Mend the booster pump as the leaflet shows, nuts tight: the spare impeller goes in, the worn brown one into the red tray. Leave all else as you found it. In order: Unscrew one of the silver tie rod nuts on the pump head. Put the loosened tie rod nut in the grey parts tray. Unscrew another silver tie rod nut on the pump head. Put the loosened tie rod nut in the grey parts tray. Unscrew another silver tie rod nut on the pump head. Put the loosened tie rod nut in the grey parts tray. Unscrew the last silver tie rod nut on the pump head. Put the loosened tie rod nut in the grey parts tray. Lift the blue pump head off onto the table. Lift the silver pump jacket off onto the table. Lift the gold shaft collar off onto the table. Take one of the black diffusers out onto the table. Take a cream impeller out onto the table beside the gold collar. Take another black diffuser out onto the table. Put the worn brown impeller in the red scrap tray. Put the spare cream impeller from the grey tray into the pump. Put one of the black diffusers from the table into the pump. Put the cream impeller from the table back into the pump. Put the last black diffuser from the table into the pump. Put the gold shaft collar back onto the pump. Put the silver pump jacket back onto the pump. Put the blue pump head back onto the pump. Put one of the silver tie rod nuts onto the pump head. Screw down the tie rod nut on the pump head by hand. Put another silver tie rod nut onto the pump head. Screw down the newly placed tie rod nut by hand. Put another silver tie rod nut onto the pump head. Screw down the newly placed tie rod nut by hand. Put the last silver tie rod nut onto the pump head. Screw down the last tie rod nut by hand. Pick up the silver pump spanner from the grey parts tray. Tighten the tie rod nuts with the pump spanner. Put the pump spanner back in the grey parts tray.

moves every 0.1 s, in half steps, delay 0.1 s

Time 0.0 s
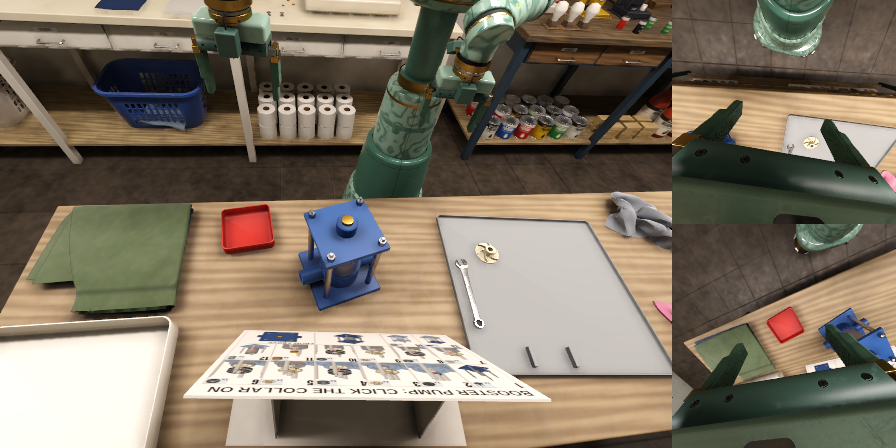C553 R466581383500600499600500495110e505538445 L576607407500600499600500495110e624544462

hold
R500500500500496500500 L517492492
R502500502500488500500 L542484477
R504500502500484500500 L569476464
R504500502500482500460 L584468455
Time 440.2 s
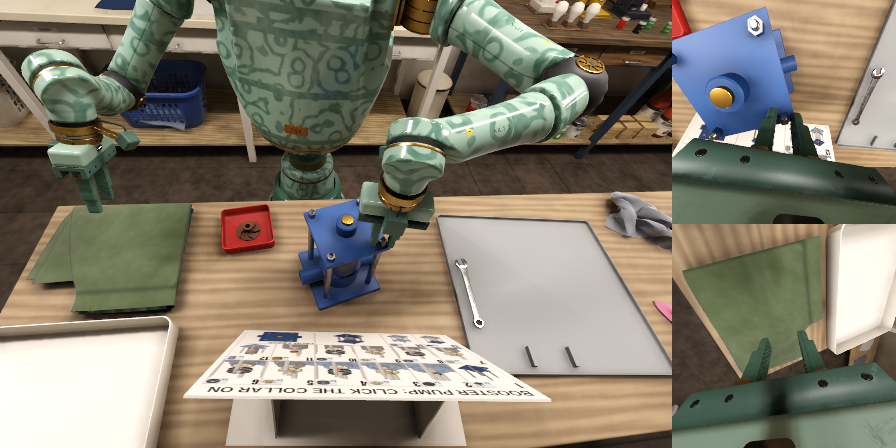C553 R399620342494593465513466407038e383609420 L534616329500600499599500510021e597554364

L500498502500390500500e498488498
L500498502500414500500
L500500500500458500500
hold
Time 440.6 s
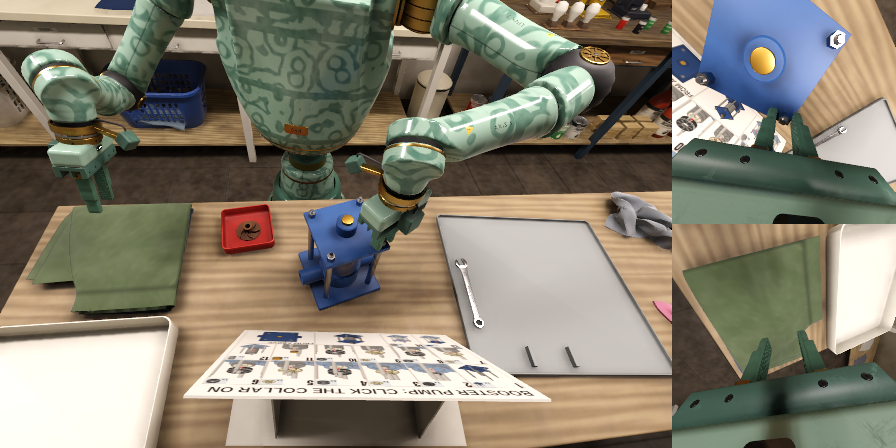C553 R399620342494593465513466407038e384608420 L534616329500600500571500571021e597552364

hold
L500498502500500500479
hold
hold
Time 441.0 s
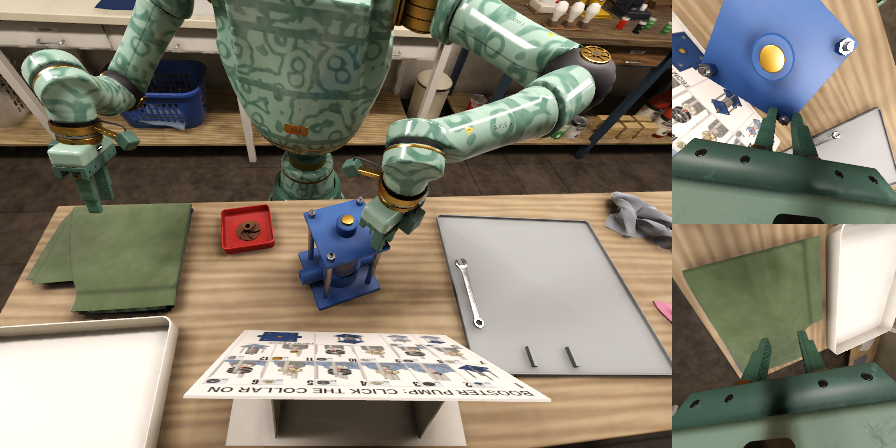C553 R400620342494593465513466407038e384608420 L534616329500600500570500572013e597552364

hold
L500498502500524500500
L500498502500568500500
L500500502500598500500
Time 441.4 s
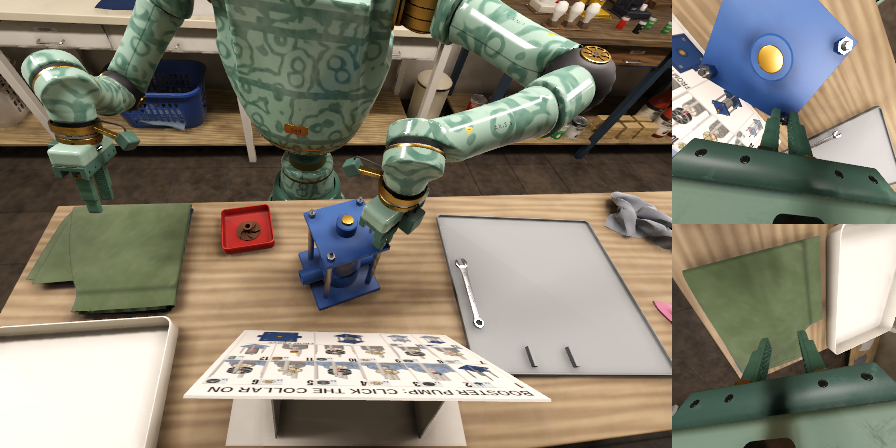C553 R399620342494593465513466407038e384608420 L534616329500600499578500562012e597553364

L500500500500608500500
L500500500502610500500
L500500500502610500500
L498500500500610500500
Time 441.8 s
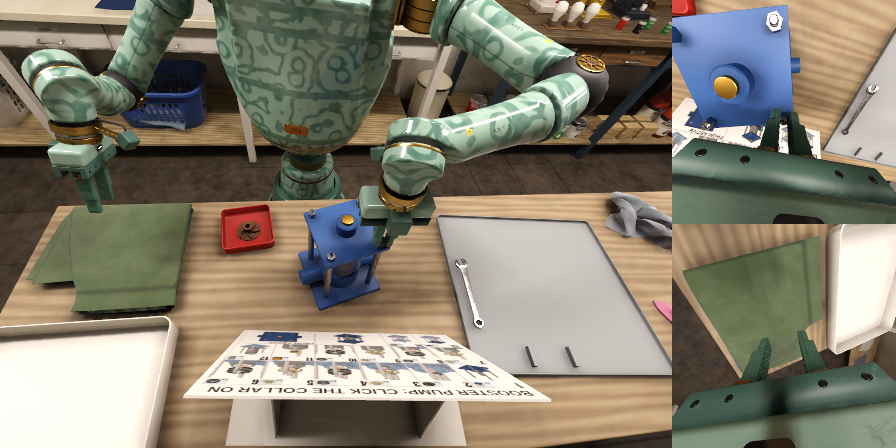C553 R400620342494593465513466407038e384608420 L535616329500600500599500488012e597556365

L498500500500610502500
L498500500500610502500
L498500500500610500500
L498500500500610500500
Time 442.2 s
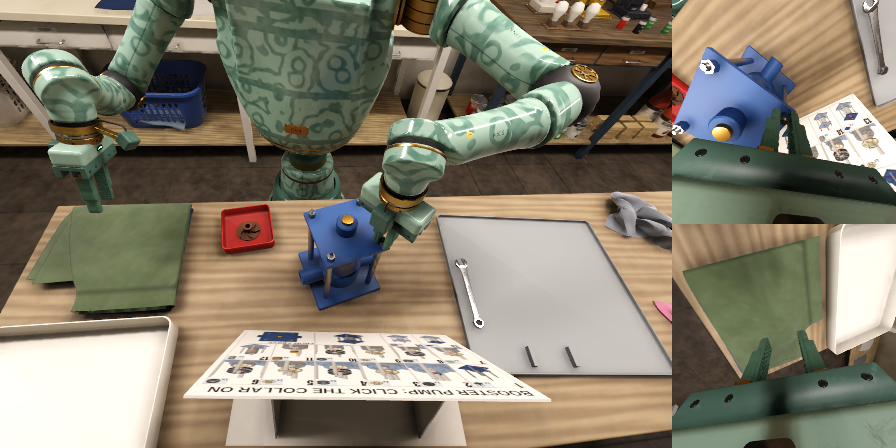C553 R400620342494593465513466407038e384608420 L535616329500600500560500420012e597560365

L498500500500610500500
L498500500500610502500
L498500500500610502500e496526504
L498500502500610502500
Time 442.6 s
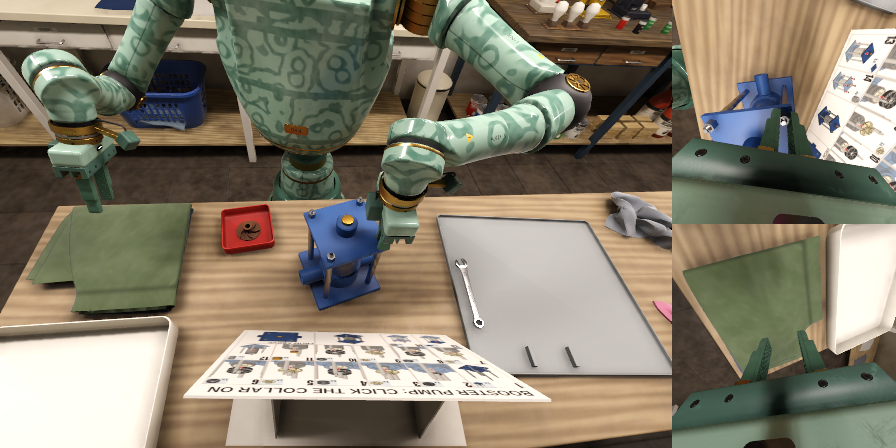C553 R400620342494593465513466407038e384608420 L535616329500600499474500403012e597564366

L498500502500610500500
L498500502500610500500
L498500502502610500500
L498500502502610500500
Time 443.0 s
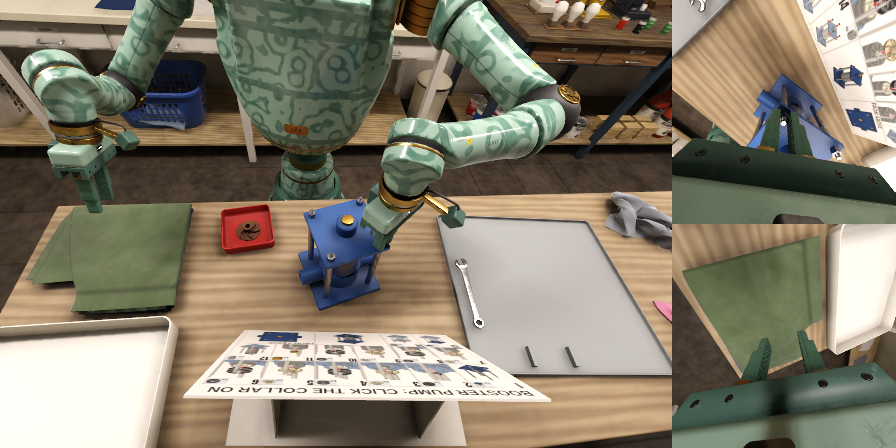C553 R400620342494593465513466407038e384608420 L535616329500600499418500443012e596569366

L498500502500610502500e492528505
L498500502500610502500
L498500502500612502500
L498500502500612500500
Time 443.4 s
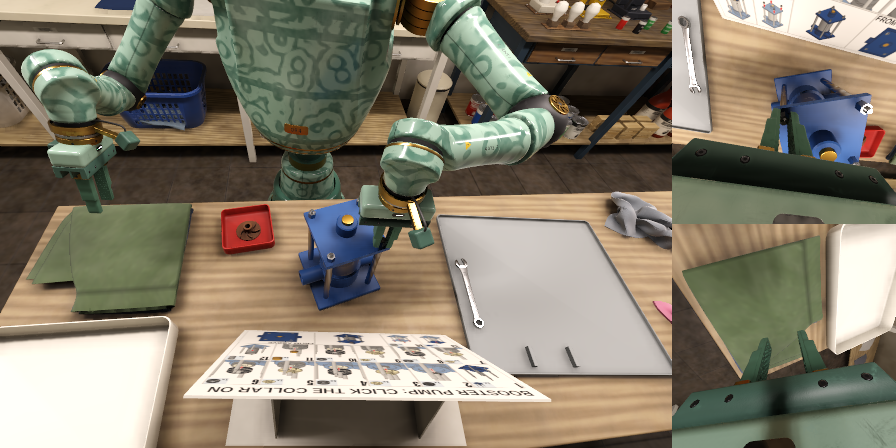C553 R400620342494593465513466407038e384608420 L535616329500600499402500520012e595574367

L500500502500610500500
L500500502502610500500e489530505
L500500502502610502500
L500500502500586502500
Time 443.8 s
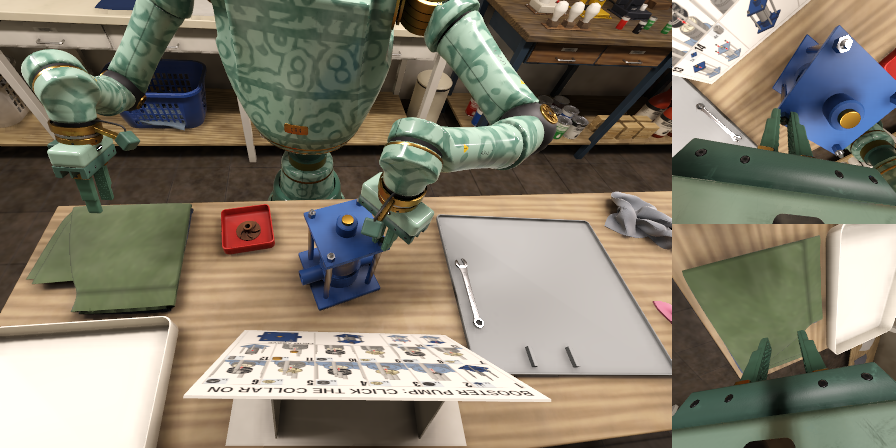C553 R399620342494593465513466407038e384608420 L535616329500600500447500585012e592579368

L500500502500542500500
hold
L500500500500500500500
hold
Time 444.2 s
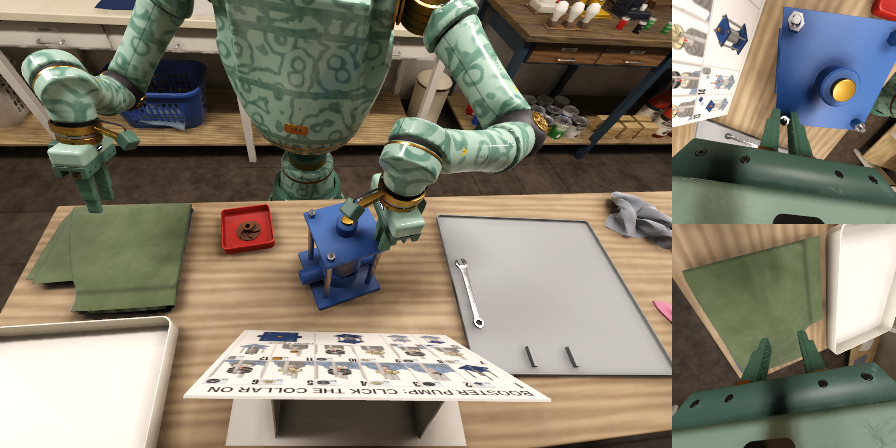C553 R399620342494593465513466407038e384608420 L534616329500600499473501596012e592580369

hold
L500500502500500500515
L500500502500500500509
hold
L500500500
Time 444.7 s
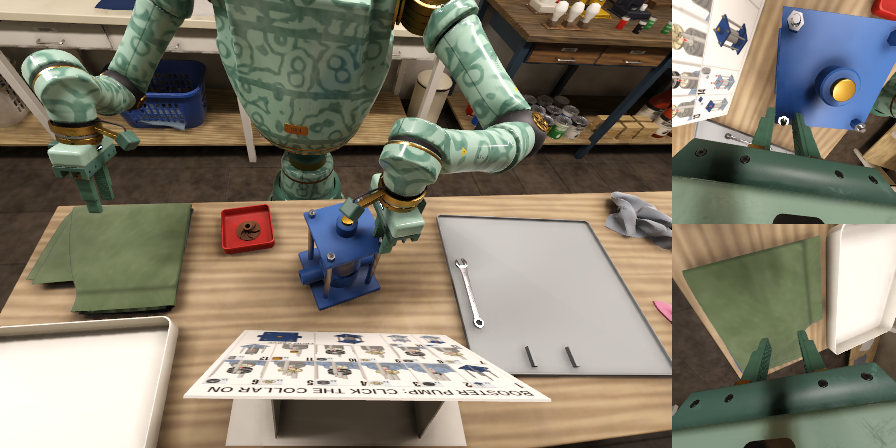C553 R400620342494593465513466407038e384608420 L534616329500600499473501596021e592580369

L500500500500476500500
L500500500500434500500
L500498500500402500500
L500498500500390500500
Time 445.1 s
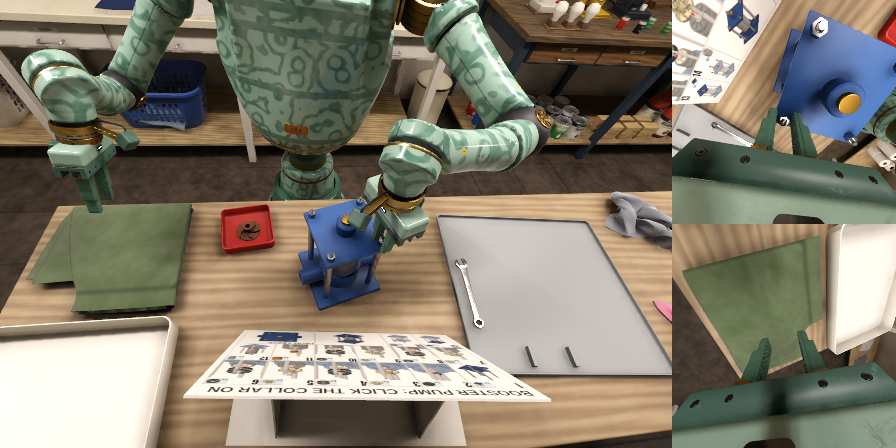C553 R400620342494593465513466407038e384608420 L534616329500600500429500571021e593577368

L502498502500390500500e510478497
L500498502500390500500
L500498502500390500500
L500498500500390498500
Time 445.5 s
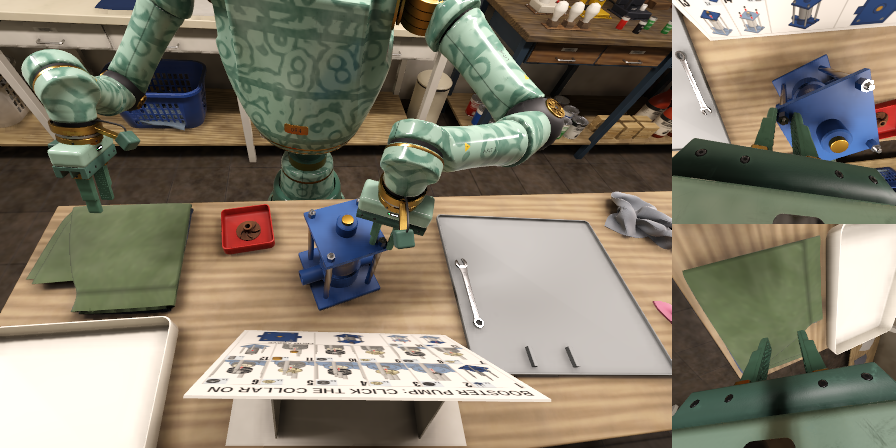C553 R400620342494593465513466407038e384608420 L534616329500600500400500507021e595572367

L500500500500392498500
L500500500500390500500
L500498502500390500500
L500498502500390500500e504486498
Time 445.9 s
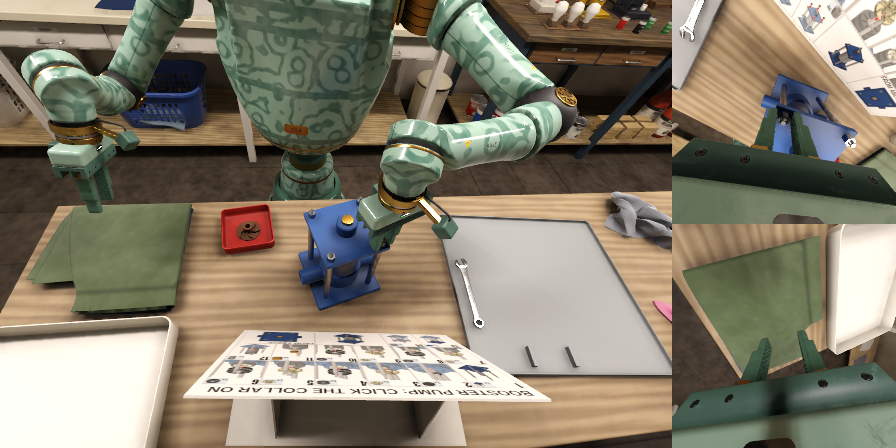C553 R399620342494593465513466407038e384608420 L534616329500600500425500433021e596567366

L500498502500390500500
L500500502500390500500
L500498500500390498500
L500498500500390500500
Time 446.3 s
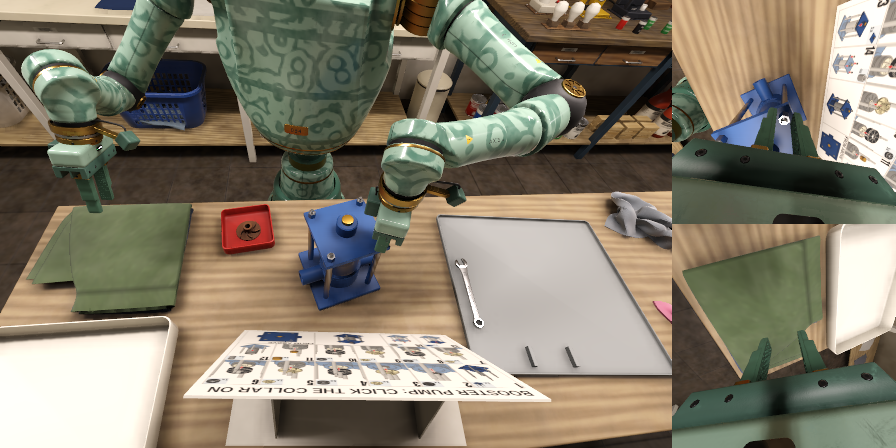C553 R400620342494593465513466407038e383608420 L534616329500600500507500400021e597564366

L500498502500390500500
L500498502500390500500
L500498500500390500500
L500500500500392500500
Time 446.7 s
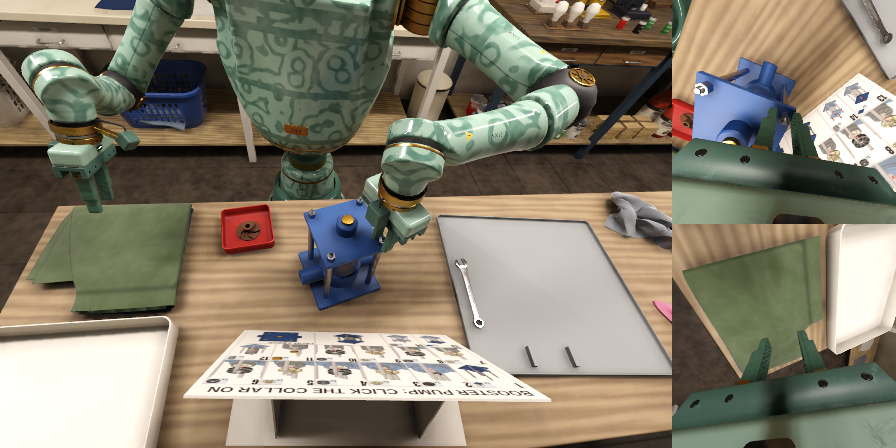C553 R400620342494593465513466407038e383608420 L534616329500600499570500428021e597559365

L500500502500390500500
L500498502500390500500
L500498500500390500500
L500498500500390500500
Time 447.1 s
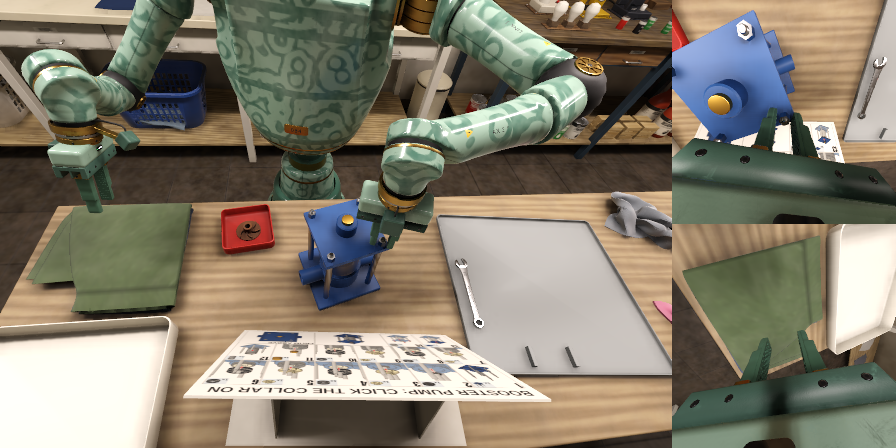C553 R400620342494593465513466407038e383608420 L534616329500600499600500501021e597555364

L500498502500390500500
L500498502500390500500
L500500502500416500500
L500500500500458500500
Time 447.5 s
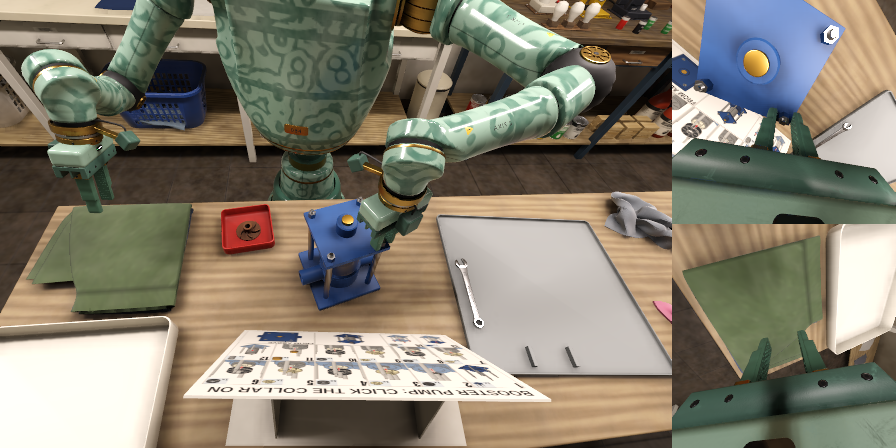C553 R399620342494593465513466407038e383608420 L534616329500600500573500568021e597551364

hold
hold
L500498502500500500479
hold
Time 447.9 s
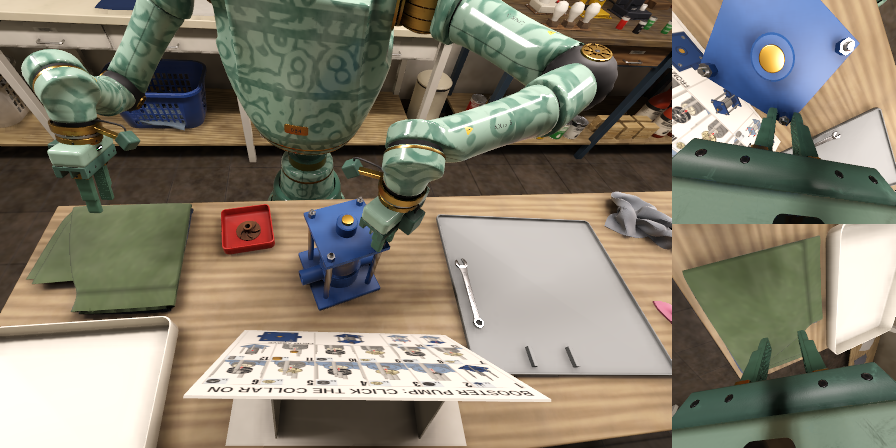C553 R400620342494593465513466407038e383608420 L534616329500600500570500572021e597551364

hold
hold
L500500502500526500500e502510502
L500500500500570500500
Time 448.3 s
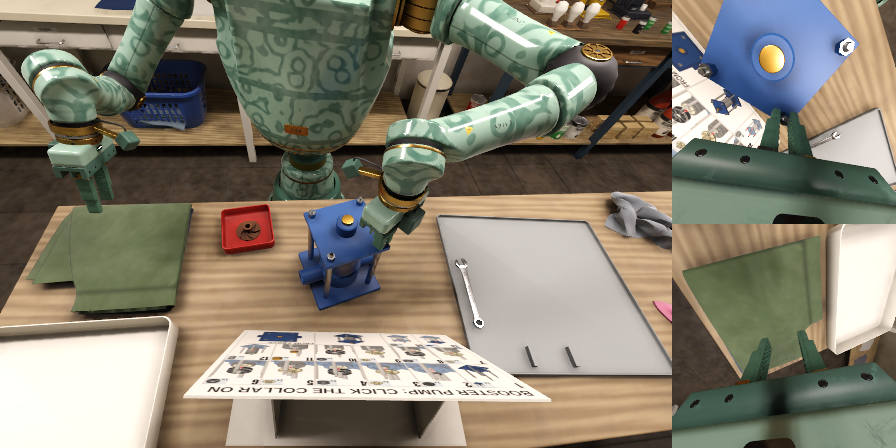C553 R399620342494593465513466407038e383609420 L534616329500600500574500567012e597552364

L500500500500600500500
L500500500500610500500
L500500500500614500500
L500500500500614500500
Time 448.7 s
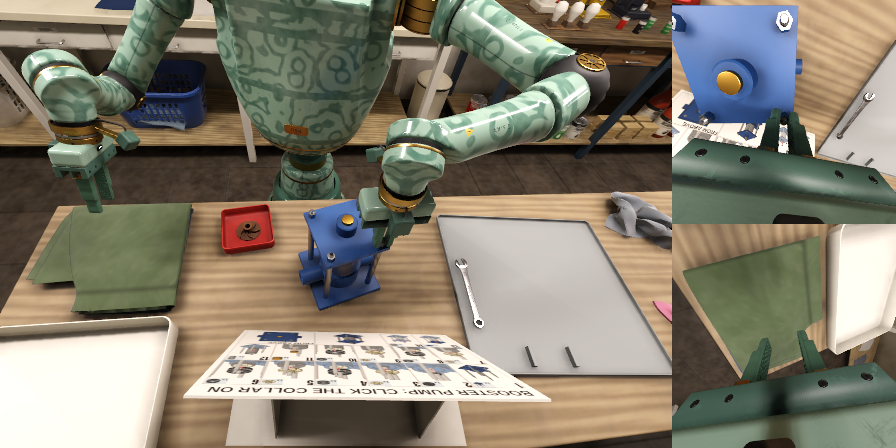C553 R400620342494593465513466407038e383609420 L535616329500600499600500496012e597556365

L498500500502612502500
L498500500502612502500
L498500500500614500500
L498500500500612500500
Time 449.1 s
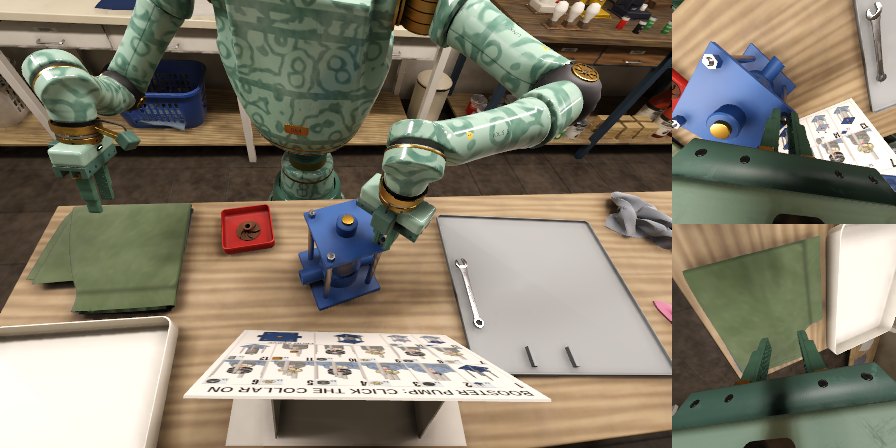C553 R400620342494593465513466407038e383609420 L535616329500600500565500424012e597559365

L498500500500612502500
L498500500500612502500
L498500500500614502500e496528504
L498500500500614502500
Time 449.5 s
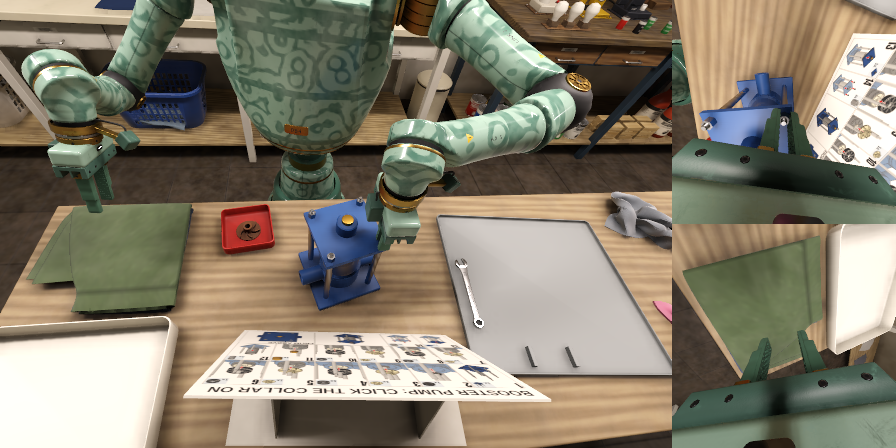C553 R400620342494593465513466407038e383608420 L535616329500600500489500401012e597564366

L498500500500614502500
L498500502500612502500
L498500502500612502500
L498500502500612500500
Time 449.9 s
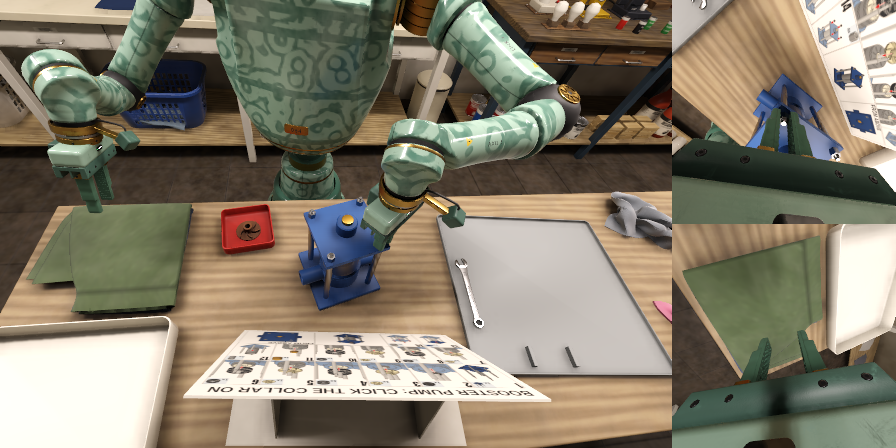C553 R399620342494593465513466407038e384608420 L535616329500600500419500441012e596568366

L498500502500614500500
L498502502500614502500
L498502502502614502500e490530505
L498502502502612500500
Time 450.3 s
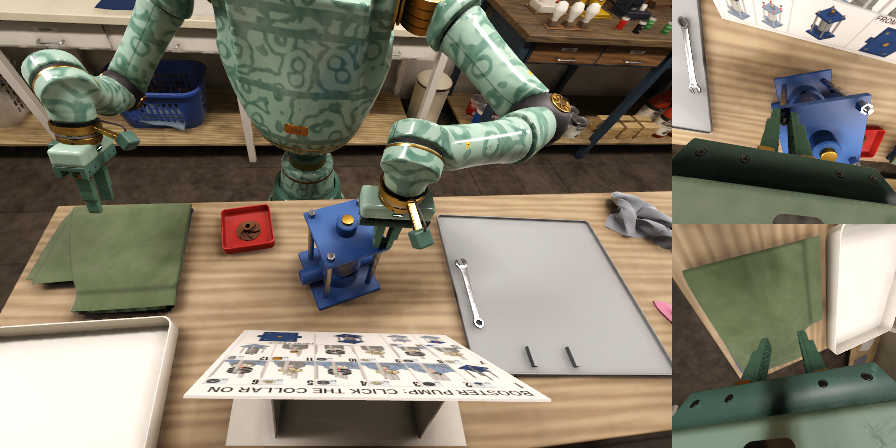C553 R399620342494593465513466407038e384608420 L535616329500600500402500520012e595573367

L498502502500612500500
L500502502500614502500
L500502502500590502500
L500502500500548500500
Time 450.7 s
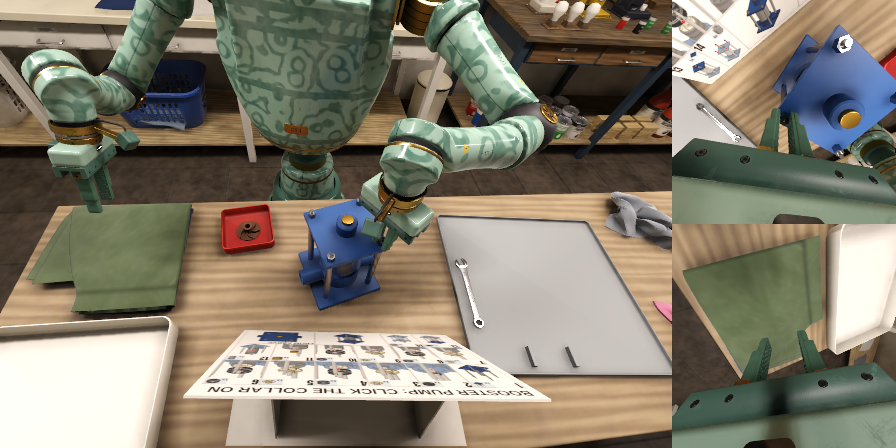C553 R399620342494593465513466407038e384608420 L535616329500600499442500581014e593577368

hold
hold
L500502500500502500514
L500502500500500500511
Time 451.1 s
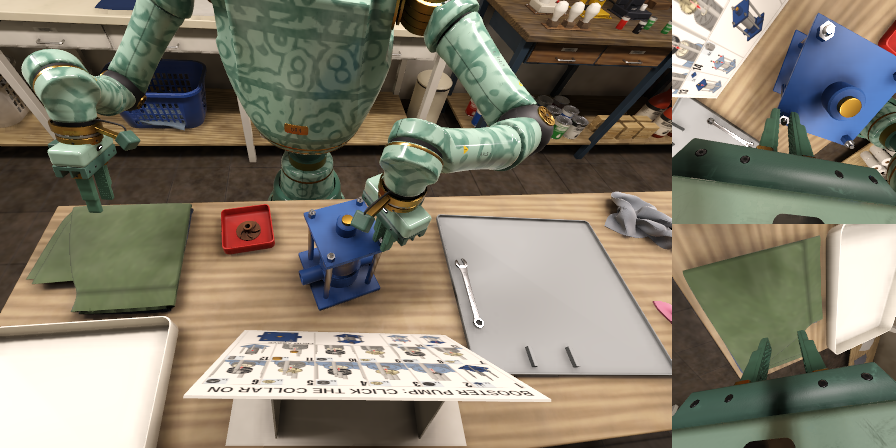C553 R400620342494593465513466407038e384608420 L535616329500600500447500585025e593578368

L500500500500500500500
L500498502
L502494502500498500510
L510472501500482500500
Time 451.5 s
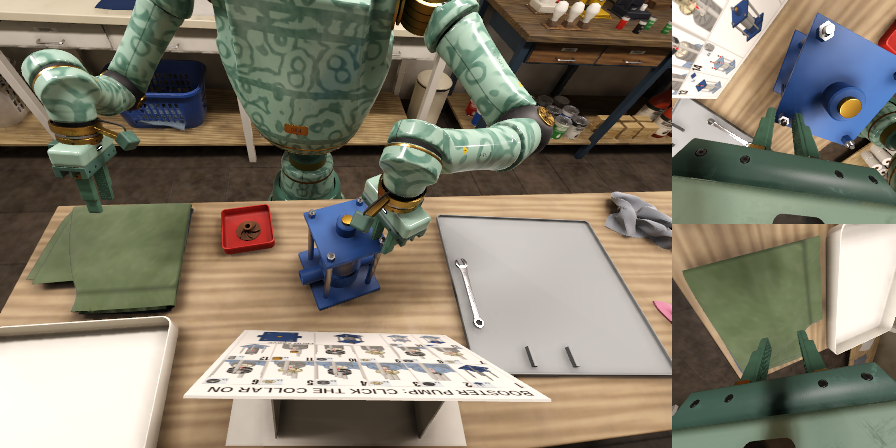C553 R399620342494593465513466407038e384608420 L535616329500600500447500585027e593578368

L518450500500462500500
L530458503500438500500
L541482504500420500500e532470515
L547498503500410500500e533482523
